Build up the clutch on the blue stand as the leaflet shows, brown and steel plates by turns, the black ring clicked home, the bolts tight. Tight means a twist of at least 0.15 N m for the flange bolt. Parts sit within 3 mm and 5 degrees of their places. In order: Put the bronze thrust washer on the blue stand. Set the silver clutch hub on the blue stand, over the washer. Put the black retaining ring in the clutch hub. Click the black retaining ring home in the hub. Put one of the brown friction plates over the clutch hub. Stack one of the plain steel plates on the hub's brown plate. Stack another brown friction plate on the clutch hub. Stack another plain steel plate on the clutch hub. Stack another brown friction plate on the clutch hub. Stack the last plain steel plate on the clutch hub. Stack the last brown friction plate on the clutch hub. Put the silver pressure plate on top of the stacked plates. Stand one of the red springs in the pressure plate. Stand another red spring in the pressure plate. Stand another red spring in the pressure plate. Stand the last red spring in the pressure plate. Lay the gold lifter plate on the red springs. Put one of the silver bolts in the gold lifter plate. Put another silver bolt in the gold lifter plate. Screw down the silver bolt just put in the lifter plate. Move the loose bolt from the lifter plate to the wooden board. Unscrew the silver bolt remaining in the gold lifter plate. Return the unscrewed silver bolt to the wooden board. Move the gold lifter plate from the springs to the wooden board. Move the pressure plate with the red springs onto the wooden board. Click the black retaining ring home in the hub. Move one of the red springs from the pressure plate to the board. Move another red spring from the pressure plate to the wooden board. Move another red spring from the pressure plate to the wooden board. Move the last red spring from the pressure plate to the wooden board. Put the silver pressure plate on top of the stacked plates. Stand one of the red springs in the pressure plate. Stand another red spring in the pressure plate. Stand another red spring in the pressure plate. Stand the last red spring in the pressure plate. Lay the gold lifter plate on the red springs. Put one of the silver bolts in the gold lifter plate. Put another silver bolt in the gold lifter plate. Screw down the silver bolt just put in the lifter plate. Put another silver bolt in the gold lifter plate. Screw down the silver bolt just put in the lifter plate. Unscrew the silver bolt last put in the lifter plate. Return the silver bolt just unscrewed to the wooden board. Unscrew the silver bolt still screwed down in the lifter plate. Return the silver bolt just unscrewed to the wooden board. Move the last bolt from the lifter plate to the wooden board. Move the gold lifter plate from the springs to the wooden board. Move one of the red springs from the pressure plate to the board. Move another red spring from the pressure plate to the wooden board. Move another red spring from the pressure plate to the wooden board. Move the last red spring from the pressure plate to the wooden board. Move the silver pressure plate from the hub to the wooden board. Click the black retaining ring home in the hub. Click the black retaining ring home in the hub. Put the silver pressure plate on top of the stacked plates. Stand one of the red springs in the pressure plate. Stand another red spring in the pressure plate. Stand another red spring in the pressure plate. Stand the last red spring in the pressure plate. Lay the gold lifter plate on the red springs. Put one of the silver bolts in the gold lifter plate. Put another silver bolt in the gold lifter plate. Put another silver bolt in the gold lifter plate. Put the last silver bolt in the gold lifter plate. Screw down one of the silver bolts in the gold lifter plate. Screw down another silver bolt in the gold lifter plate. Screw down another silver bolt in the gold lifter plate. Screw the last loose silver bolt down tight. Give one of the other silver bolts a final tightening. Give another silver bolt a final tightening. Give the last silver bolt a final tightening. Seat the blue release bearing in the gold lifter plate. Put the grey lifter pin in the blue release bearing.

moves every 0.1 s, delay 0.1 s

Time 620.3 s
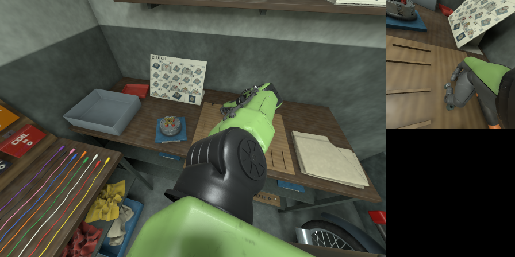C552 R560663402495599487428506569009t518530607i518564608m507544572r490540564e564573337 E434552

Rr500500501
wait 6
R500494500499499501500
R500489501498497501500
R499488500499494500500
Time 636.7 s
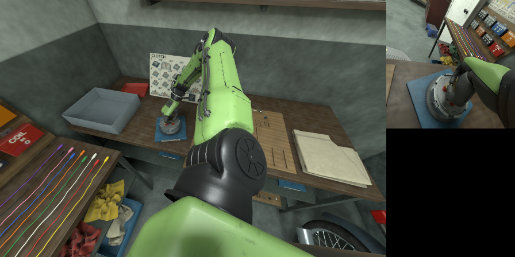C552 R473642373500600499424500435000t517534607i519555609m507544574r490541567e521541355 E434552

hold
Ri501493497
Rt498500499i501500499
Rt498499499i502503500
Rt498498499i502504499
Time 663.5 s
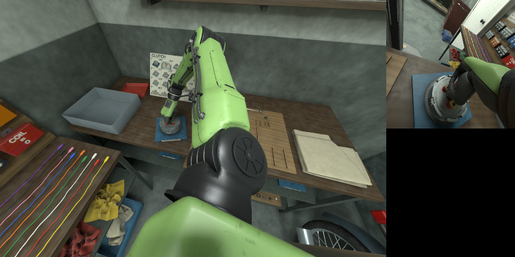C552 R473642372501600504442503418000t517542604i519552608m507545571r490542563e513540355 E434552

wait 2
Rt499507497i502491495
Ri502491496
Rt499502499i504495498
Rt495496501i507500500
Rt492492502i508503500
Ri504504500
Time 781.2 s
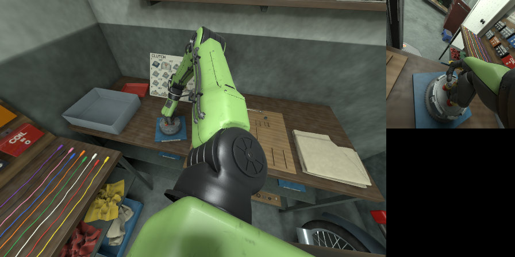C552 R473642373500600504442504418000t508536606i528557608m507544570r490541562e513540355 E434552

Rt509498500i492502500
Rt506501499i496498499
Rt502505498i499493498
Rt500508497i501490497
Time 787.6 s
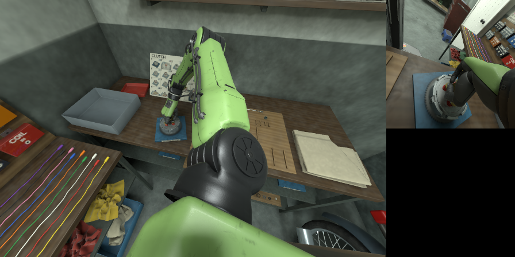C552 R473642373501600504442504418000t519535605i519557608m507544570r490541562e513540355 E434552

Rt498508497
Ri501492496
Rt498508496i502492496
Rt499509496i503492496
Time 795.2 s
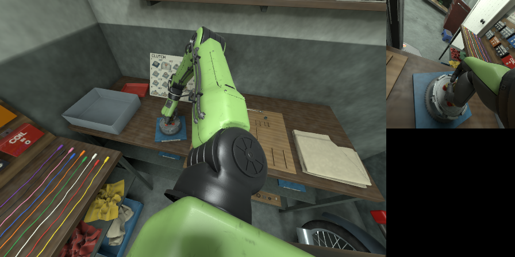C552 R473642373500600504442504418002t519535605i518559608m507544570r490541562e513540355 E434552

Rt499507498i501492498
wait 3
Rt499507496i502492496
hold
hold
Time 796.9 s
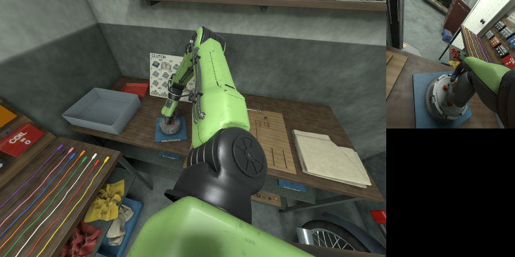C552 R473642373500600504442504418005t518533605i518561608m507544570r490541562e513540355 E434552

Rt501505499i501493499
Rt500508498i502490498
Rt498508497i501490497
Rt498507498i501492497
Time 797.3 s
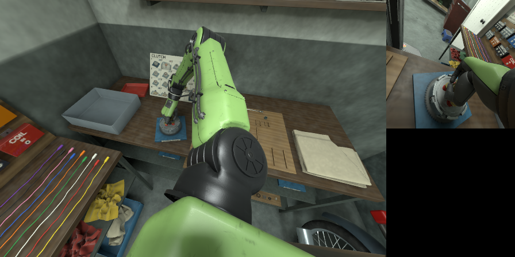C552 R473642373500600504442504418000t519536605i519557608m507544570r490541562e513540355 E434552

hold
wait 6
Rt501506496
Rt501503498i501496498
Rt500499499i500502499
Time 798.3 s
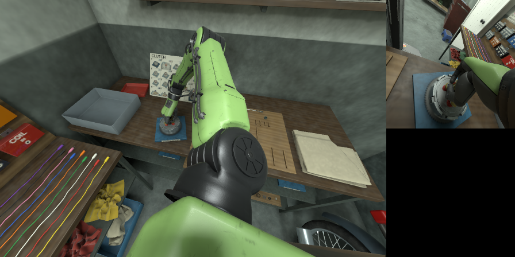C552 R473642373500600504442504418000t518536606i518557609m507544570r490541562e513540355 E434552

Rt500497499i500505500
hold
hold
hold
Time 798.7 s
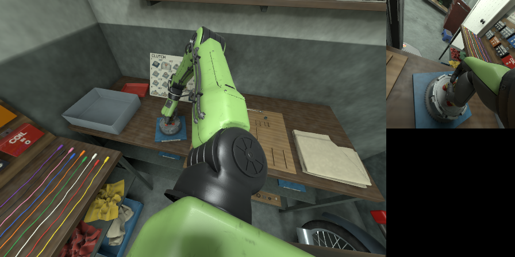C552 R473642373500600504442504418003t518534605i518560608m507544570r490541562e513540355 E434552

hold
hold
Rt500499501m500500502r500499502
Rt499498501i499501499m499499504r500499504
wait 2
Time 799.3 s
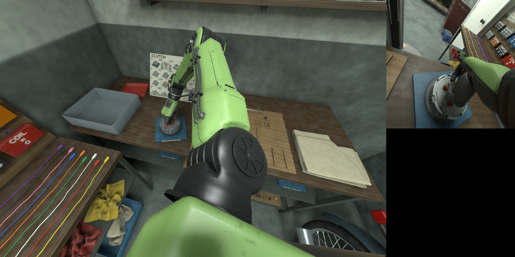C552 R473642373500600504442504418005t518532606i518562608m506544573r490540565e513540355 E434552

R500499500
R500499500499500500500
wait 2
Rt500501500i500499500
Rt500505500i500495500
hold
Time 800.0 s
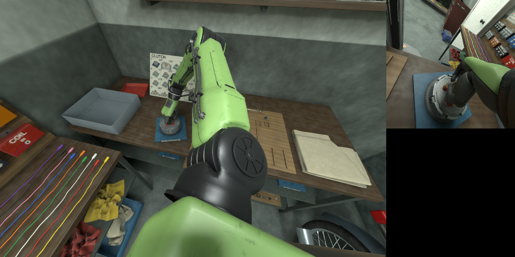C552 R473642373501600504442503418006t517532606i518562608m506543574r490540566e513540355 E434552

Ri500495500
Ri501495500
Ri500495500
Rt500497500i500499499
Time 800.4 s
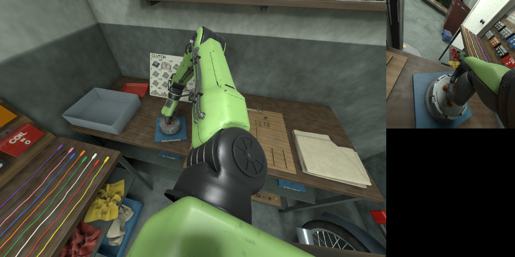C552 R473642373501600504442503418000t517536606i518557608m506543574r490540566e513540355 E434552

Rt501500499i501498498m500500499r500500499
Rt501503498i501496497m500500497r500500497
Rt501504498i501495497
Rt500504498i501493497m500500497r500500497
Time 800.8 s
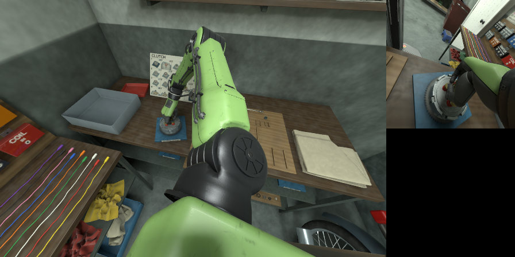C552 R473642373501600504442503418000t518536606i519557608m506543572r490541564e513540355 E434552

Rm500500497r500500497
Rm500500497
Rm500500497r500500497
Rm500500497r500501497
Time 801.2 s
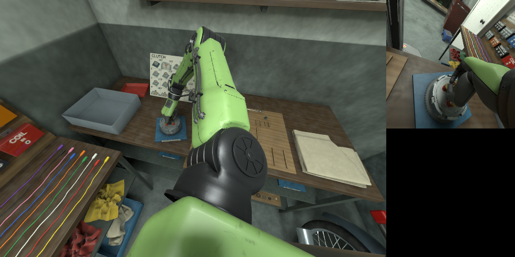C552 R473642373501600504442503418000t518536606i519556608m506543569r490541561e513540355 E434552

Rm500500497
Rm500500497r500501497
hold
Rm500501498r500501498
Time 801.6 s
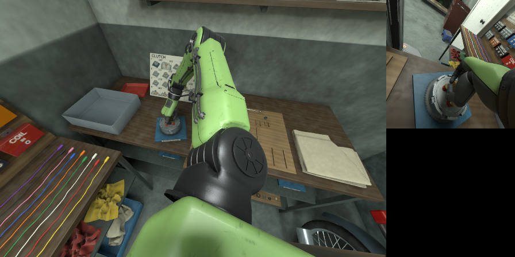C552 R473642373501600504442503418000t518536606i519556608m506543565r490542558e513540355 E434552

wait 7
Ri501496498m500500501r500500501
Rt500499499i500503499m500500502r500499502
Rt500497500i500505500m500500503
Rm500500503r500499502
Rt501498501r500500502
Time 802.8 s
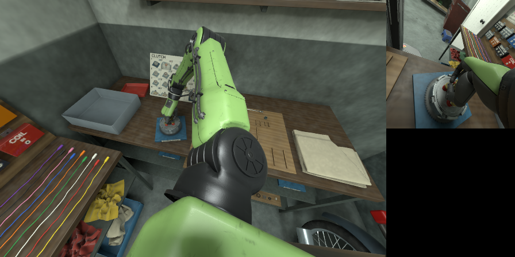C552 R473642373501600504442503418001t518535605i519558607m506544565r490542558e513540355 E434552

Ri499501500m500500502r500500502
Rr500500502
Rt501502499i500497499m500500502
Rt500505498i501493498r500500501
Rt500509497i501489497r500500501
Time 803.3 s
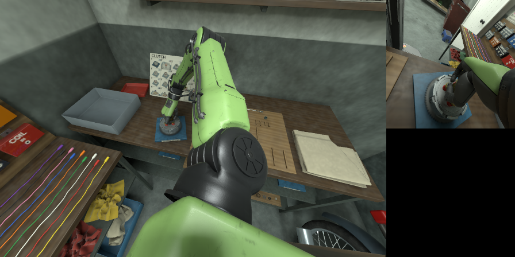C552 R473642373501600504442503418004t519533606i518561608m506544568r490541561e513540355 E434552

Rt499508498i502490498
Rt499507498m500500501
Ri502492496
Rt498508496
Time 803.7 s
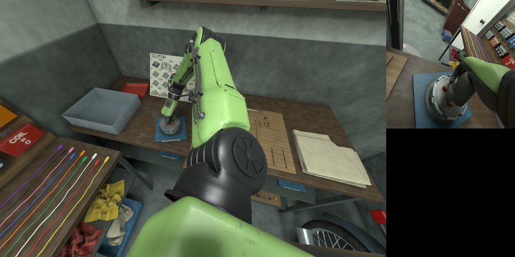C552 R473642373500600504442503418000t518536607i520556609m506544569r490541562e513540355 E434552

Rt498508496i501492496r500500501
Rt498509496
Rt498509496
Ri500491496
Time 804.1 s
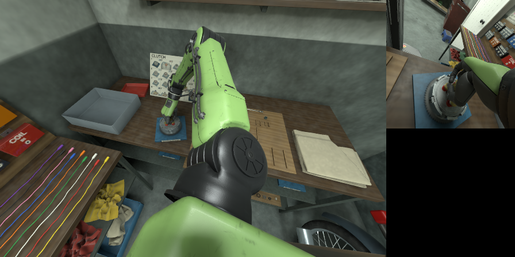C552 R473642373501600504442503418000t516537607i521556609m506544570r490541562e513540355 E434552

Rt499509496i500491496
Rt496502499i503498499
Rt495500499i504500499
Rt495498499i504502500
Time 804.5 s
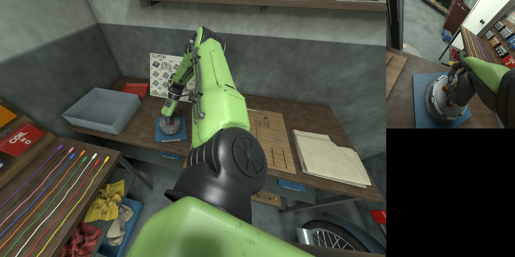C552 R473642373501600504442503418000t513537607i524554609m506544570r490541562e513540355 E434552

Rt498497499i501504500
Rt503497499i497505500
Rt508497500i493504500
Rt510498500i492503500m500500501
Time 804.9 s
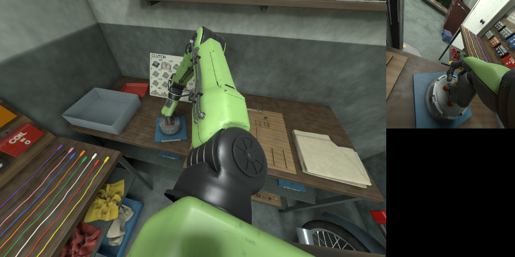C552 R473642373501600504442503418001t509535605i526558608m506544570r490541562e513540355 E434552

Rt507500500i494500500
Rt503503499i498495499
Rt501507498i501491497
Rt500509498i501490497
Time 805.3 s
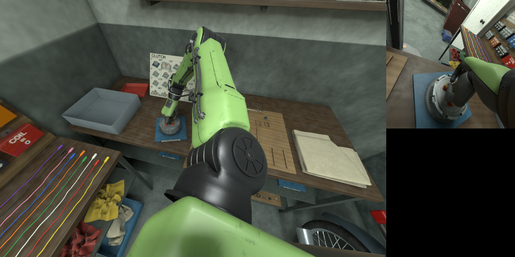C552 R473642373501600504442503418002t519534605i518559608m506544571r490541562e513540355 E434552

Rt498507498
Ri501491496
Rt498508496
Ri503491496
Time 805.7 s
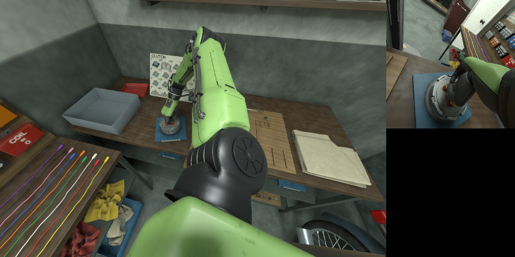C552 R473642373501600504442503418000t517536607i518557609m506544571r490541562e513540355 E434552

Rt498509496
hold
Rt498509496i500491495
Rt499509496
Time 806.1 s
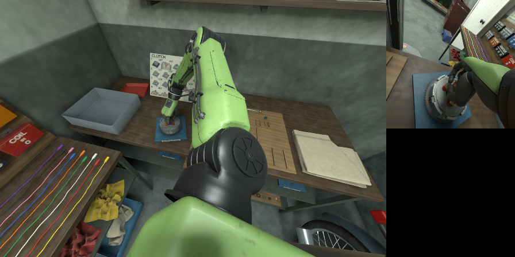C552 R473642373501600504442503418000t515537607i522556609m506544571r490541562e513540355 E434552

Rt500509496
Rt496500499i503499499
Rt494498499i505501499
Ri504502499
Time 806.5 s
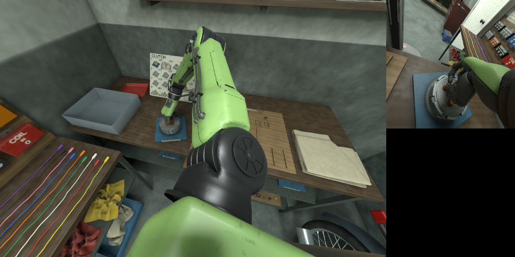C552 R473642373501600504442503418000t512538606i525555608m506544571r490541562e513540355 E434552

Rt501497500i500504500
Rt506497500i495504500
Rt510497500i492504500
Rt508499500i493501500
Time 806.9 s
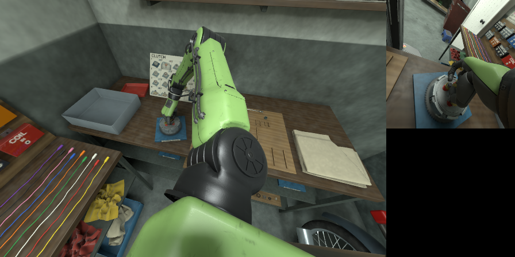C552 R473642373501600504442503418003t513534606i524559608m506544571r490541562e513540355 E434552

Rt505502499i496497499
Rt501506498i499492498
Rt500509497i501490497
Rt499507498i502491497
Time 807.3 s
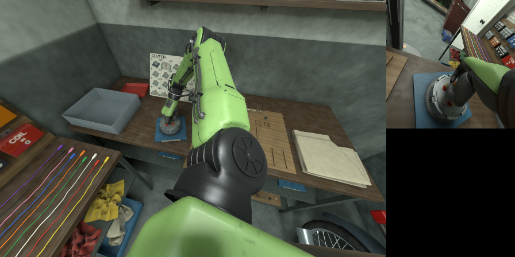C552 R473642373501600504442503418000t519536605i518557608m506544571r490541562e513540355 E434552

hold
Rt498508497
hold
Rt498508496
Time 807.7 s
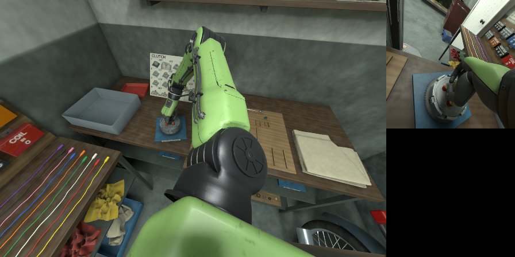C552 R473642373501600504442503418000t517536607i520557609m506544571r490541562e513540355 E434552

Rt498509496i502491496
hold
Rt499510496
Ri499491496
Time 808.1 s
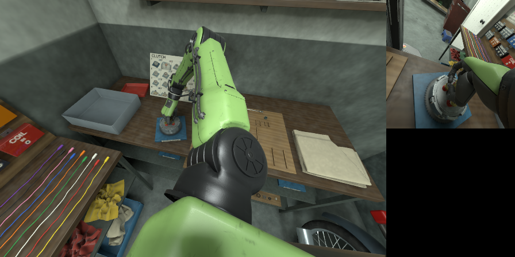C552 R473642373501600504442503418000t514537607i524555609m506544571r490541562e513540355 E434552

Rt496501499i501499499
Rt495499499i503501499
Rt495498499i502503500
Rt499497499i501504500
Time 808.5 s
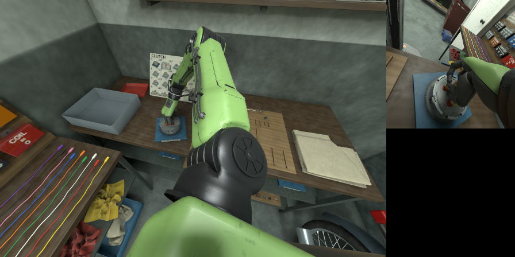C552 R473642373501600504442503418000t510537606i527555608m506544571r490541562e513540355 E434552

Rt504497499i496505500
Rt508497500i492504500
Rt509498500i492503500
Rt506500500i495499500
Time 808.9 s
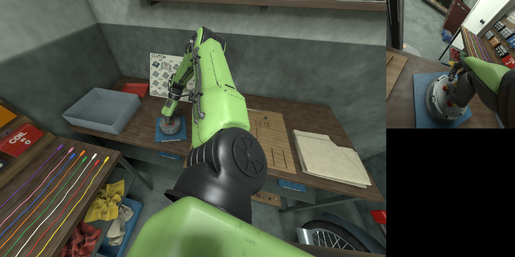C552 R473642373501600504442503418003t515534605i522560608m506544571r490541562e513540355 E434552

Rt503504499i499494499
Rt501508498i501490497
Rt499508498i501490497
hold
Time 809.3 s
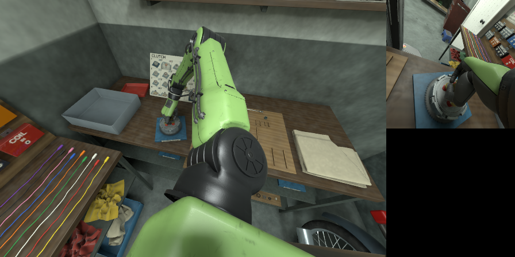C552 R473642373501600504442503418000t519535605i519557608m506544571r490541562e513540355 E434552

Rt498508497
Ri502492496
Rt498509496
Ri503491496
Rt498509496
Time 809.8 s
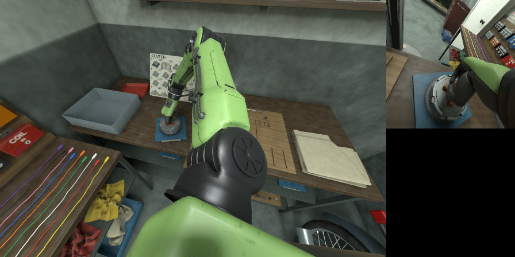C552 R473642373501600504442503418000t517536607i519557609m506544571r490541562e513540355 E434552

Rt499510496
Ri500491496
Rt498502499i502498499
Rt496500499i503500499
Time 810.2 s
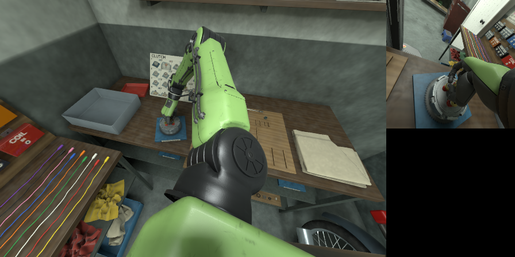C552 R473642373501600504442503418000t513537607i524555609m506544571r490541562e513540355 E434552

Rt495498499i503503500
Rt498497499i502503500
Rt502497500i498504500
Rt507497500i494504500
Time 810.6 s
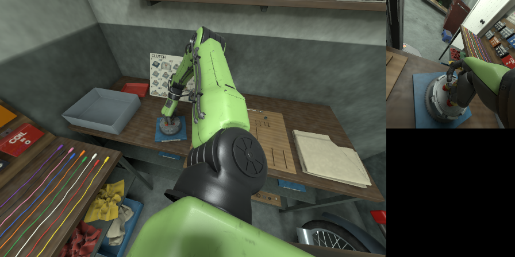C552 R473642373501600504442503418000t508536606i528556608m506544571r490541562e513540355 E434552

Rt509498500i491503500
Rt507499500
Rt504502499i497496499
Rt501506498i500492498
